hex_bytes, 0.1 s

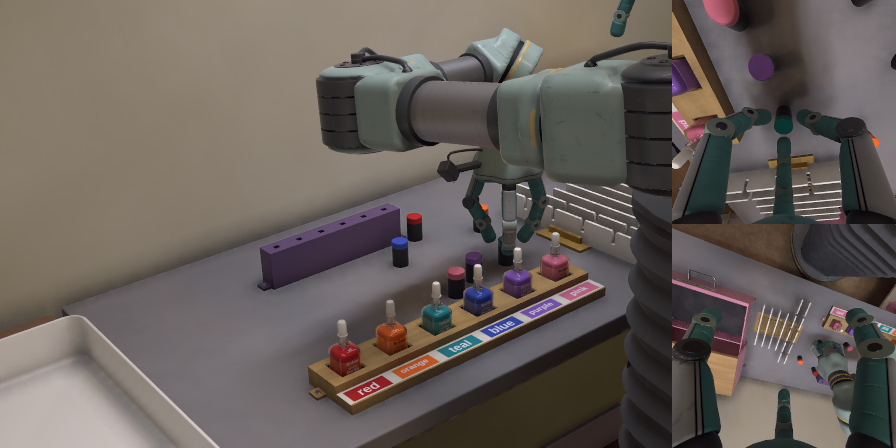R 415 317 1237, 0 100 0, -92 0 -40, 142, tips 0 -82 147, 71 41 147, -71 41 147. L 195 578 1216, 0 100 0, -81 0 58, 34, tips 0 25 146, 22 -12 146, -22 -13 146. Base. Camera 616, -3 41 91, 100 6 0

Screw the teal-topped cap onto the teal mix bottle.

8008008008008008000008008008008008008008008008007FD7FB80F800800800C25800800800800800800800800800800800800
